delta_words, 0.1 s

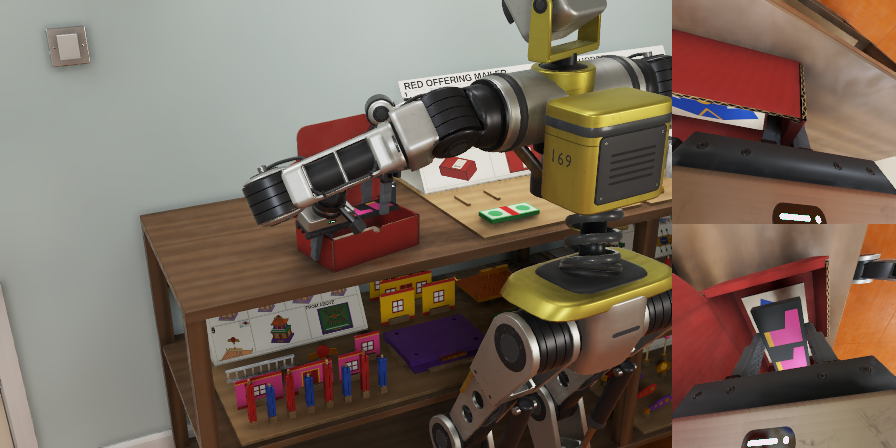R 60 623 1596, -7 100 -5, 55 0 -84, 56. L -65 695 1509, -19 94 29, -83 0 -55, 9. Base. Camera 718, -2 38 92, 100 4 0

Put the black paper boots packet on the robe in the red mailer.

R down 28 close 10 L down 1 tipaway 0 close 9 B500500500
